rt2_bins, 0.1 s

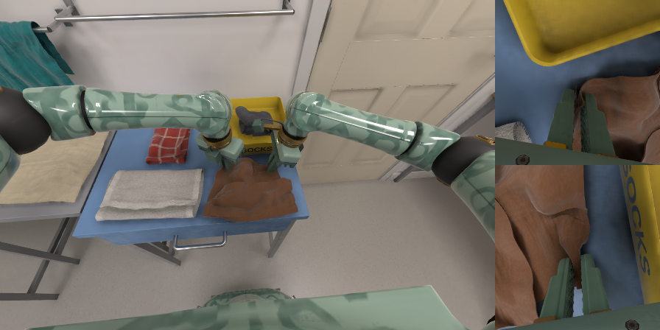R 486 -105 816, 0 27 -96, 100 0 0, 10. L 497 29 826, 8 -5 -100, -52 -85 0, 9. Base. Head -5 55. Camera 171 -6 1282, 57 -5 -82, -9 -100 0

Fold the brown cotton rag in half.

0 127 128 130 128 128 128 243 127 128 130 126 126 126 236 128 128 128 128 128
